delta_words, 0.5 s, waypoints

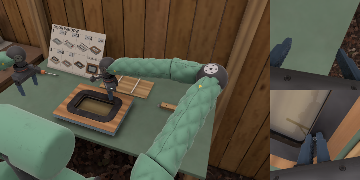R -132 803 900, 0 100 0, -33 0 94, 8. L -570 748 908, 0 100 0, -36 0 -93, 88. Base. Camera 870, 0 64 77, 100 -1 0

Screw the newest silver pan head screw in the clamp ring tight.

R left 1 cw 60 close 7 L right 0 B500500500
